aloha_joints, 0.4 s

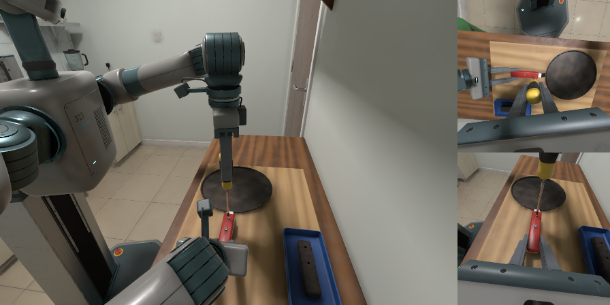R joints 70 81 -83 125 -70 45 -45, 473 -276 50, 19 68 -71, 96 -27 0, 30. L joints 105 -9 -84 82 104 -96 -90, 494 -195 213, 0 0 -100, 4 100 0, 29. Torso joints 605. Base. Camera 455 -623 505, 9 87 -49, 99 -12 -2
[1.830, -0.150, -1.459, 1.439, 1.815, -1.671, -1.570, 0.22, 1.224, 1.420, -1.449, 2.185, -1.216, 0.783, -0.783, 0.23, 0.605, 0.000, 0.000, 0.000]

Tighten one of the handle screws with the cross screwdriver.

[1.894, -0.149, -1.539, 1.430, 1.889, -1.593, -0.592, 0.00, 1.225, 1.420, -1.449, 2.185, -1.216, 0.783, -0.783, 0.15, 0.605, 0.000, 0.000, 0.000]
